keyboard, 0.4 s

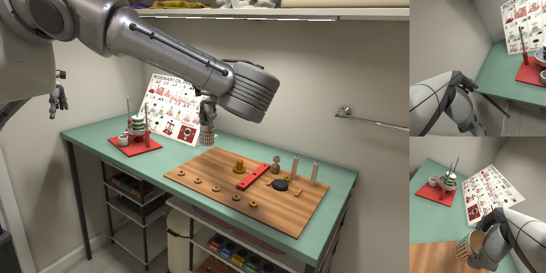R 20 364 976, 0 100 0, -29 0 96, 51, tips 13 16 134, 26 82 135, 6 84 135, -11 45 61. L -569 338 1029, 0 100 0, 17 0 -99, 104, tips 9 10 133, 25 -112 135, 6 -113 135, -11 -113 131. Base. Camera 1370, 1 38 92, 100 -3 0

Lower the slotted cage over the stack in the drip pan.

R> a91 r19 w4 q12 x15 ring 0 2 -1
